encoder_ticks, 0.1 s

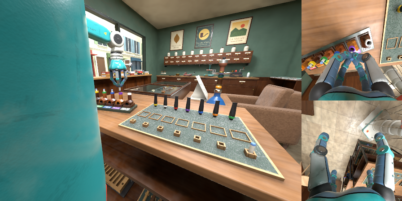R joints 89 83 -53 121 118 -105 -26, 341 -299 1128, 0 1 -100, 0 100 1, 126, tips 0 -73 123, 72 0 123, 0 72 123, -72 0 123. L joints 76 123 -90 102 -71 76 -33, 270 638 991, 1 0 -100, 91 -41 1, 4, tips 0 8 123, 8 0 124, 0 -10 123, -10 0 123. Torso joints 426. Base. Head 58 16. Camera 126 79 1065, 50 82 -28, 85 -53 0
3066,2996,1449,3428,3394,856,1751,126,0,-73,123,72,0,123,0,72,123,-72,0,123,2908,3452,1028,3203,1245,2909,1669,4,0,8,123,8,0,124,0,-10,123,-10,0,123,426,0,0,2048,2711,2235

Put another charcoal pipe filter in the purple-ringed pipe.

3066,2996,1449,3428,3394,856,1751,126,0,-73,123,72,0,123,0,72,123,-72,0,123,2906,3448,1027,3203,1242,2904,1642,0,0,2,120,-2,0,118,0,0,119,-2,0,119,426,0,0,2048,2711,2236
